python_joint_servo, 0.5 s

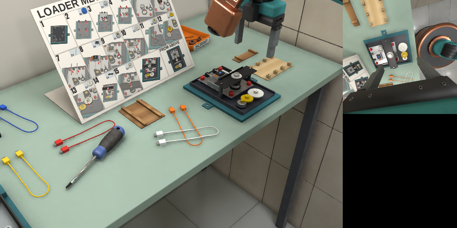R joints -30 -12 105 0 87 -111, 467 237 1023, 0 1 -100, -62 -78 0, 89. Base. Camera -414 302 1460, 79 13 -61, 16 -99 0
arm.servo_j([-0.527, -0.213, 1.836, 0.003, 1.514, -1.944])
arm.gripper.move(0.089)
base.move(0.000, 0.000, 0.000)

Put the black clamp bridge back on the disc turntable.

arm.servo_j([-0.528, -0.217, 1.840, 0.003, 1.514, -1.943])
arm.gripper.move(0.110)
